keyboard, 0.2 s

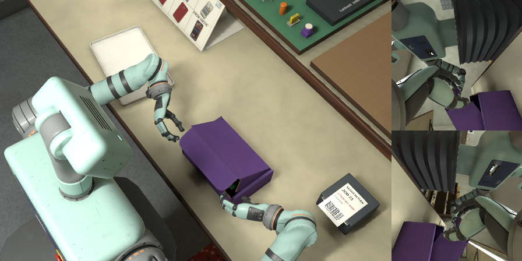R 102 1202 525, -31 58 76, -93 -34 -13, 44, tips 13 11 105, 18 68 105, 4 68 105. L -53 1201 729, 65 57 -50, 37 33 87, 35, tips 13 -16 105, 17 -63 105, 3 -63 105. Base. Camera 1312, 0 85 52, 100 0 0

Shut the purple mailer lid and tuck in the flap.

R> d7 r18 s18 z3 L> a16 r18 w12 z13 thumb 0 2 0 index 0 -3 0 middle 0 -2 0
